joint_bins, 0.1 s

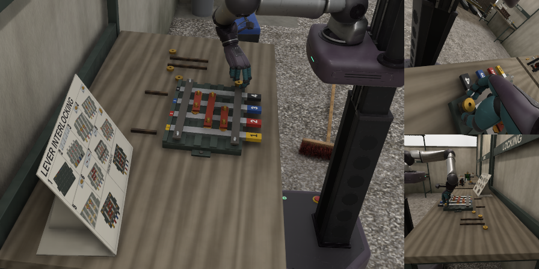R joints -17 84 -59 102 -105 -92 -22, 356 -107 61, 1 -1 -100, -53 85 -1, 37, tips 15 21 124, 24 73 125, 6 73 125, -10 40 66, -21 39 60. Torso joints 849. Base. Camera 512 1410 951, -2 -80 -60, -100 -2 5

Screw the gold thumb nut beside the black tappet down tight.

117 130 127 128 116 137 104 98 128 128 128 128 128 128 128 128 128 128 128 128 128 128 128 128 128 128 128
